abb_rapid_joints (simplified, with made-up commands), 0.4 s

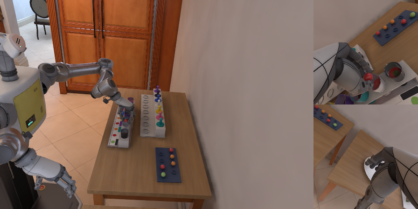R joints -15 89 38 130 -97 78 -144, 406 -388 226, 0 0 -100, 100 0 0, 104, tips 9 -10 133, 25 112 135, 7 113 135, -11 113 131. L joints 62 64 -66 140 44 -90 91, 556 185 133, 1 0 -100, -100 -6 -1, 15, tips 16 -33 134, 26 -64 135, 6 -63 135, -11 -46 60. Torso joints 706. Base. Camera 728 -884 908, 0 86 -52, 99 6 10
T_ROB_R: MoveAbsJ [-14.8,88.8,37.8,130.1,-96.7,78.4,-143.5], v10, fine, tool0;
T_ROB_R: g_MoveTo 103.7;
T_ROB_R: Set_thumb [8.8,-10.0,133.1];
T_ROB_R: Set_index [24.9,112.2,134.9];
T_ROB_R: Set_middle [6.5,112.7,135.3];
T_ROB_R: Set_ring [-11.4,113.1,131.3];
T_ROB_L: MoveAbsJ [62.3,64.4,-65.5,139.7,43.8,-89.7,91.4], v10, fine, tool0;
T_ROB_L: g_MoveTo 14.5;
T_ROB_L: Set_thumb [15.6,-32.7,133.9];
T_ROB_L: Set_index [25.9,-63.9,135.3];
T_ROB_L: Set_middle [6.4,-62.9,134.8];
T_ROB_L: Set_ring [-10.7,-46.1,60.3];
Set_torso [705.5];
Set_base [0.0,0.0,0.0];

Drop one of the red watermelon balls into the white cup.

T_ROB_R: MoveAbsJ [-14.8,88.8,37.8,130.2,-96.8,78.4,-143.5], v10, fine, tool0;
T_ROB_L: MoveAbsJ [60.8,64.2,-66.4,139.5,42.0,-89.2,91.5], v40, fine, tool0;
T_ROB_L: g_MoveTo 0.0;
T_ROB_L: Set_thumb [14.6,-41.6,132.0];
T_ROB_L: Set_index [24.9,-58.4,133.3];
T_ROB_L: Set_middle [6.4,-59.5,133.3];
